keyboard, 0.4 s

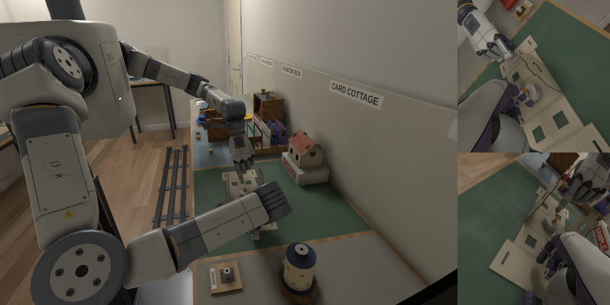R 40 495 478, -1 100 8, -11 -8 99, 27, tips 16 18 106, 16 76 108, 6 43 75, -10 40 66, -21 39 60. L 18 453 698, 9 99 15, -12 -14 98, 50, tips 15 -2 125, 15 -91 125, 6 -44 74, -10 -40 66, -21 -39 60. Base. Camera 504, -2 47 88, 100 5 0

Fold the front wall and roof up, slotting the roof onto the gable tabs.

R> f8 w2 x1 L> f20 s1
